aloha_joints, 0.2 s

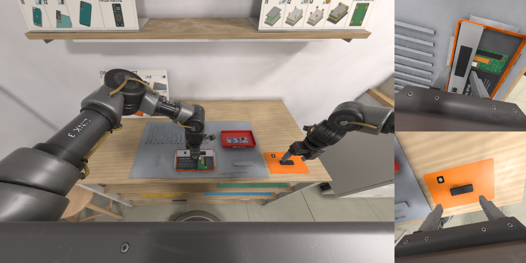R joints 97 66 -122 109 -65 -6 -50, 414 -472 79, 0 0 -100, 1 -100 0, 86. L joints 88 -4 -121 90 -60 -8 -86, 477 10 28, 10 0 -99, -99 0 -10, 46. Torso joints 776. Base. Head 0 52. Camera 125 -1 665, 61 0 -79, 0 -100 0
[1.540, -0.064, -2.113, 1.578, -1.041, -0.136, -1.495, 0.42, 1.688, 1.160, -2.121, 1.902, -1.139, -0.096, -0.870, 0.78, 0.776, 0.000, 0.000, 0.000, 0.000, 0.908]

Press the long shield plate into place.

[1.543, -0.056, -2.103, 1.549, -1.043, -0.072, -1.529, 0.49, 1.688, 1.160, -2.122, 1.901, -1.139, -0.096, -0.871, 0.78, 0.776, 0.000, 0.000, 0.000, 0.000, 0.908]
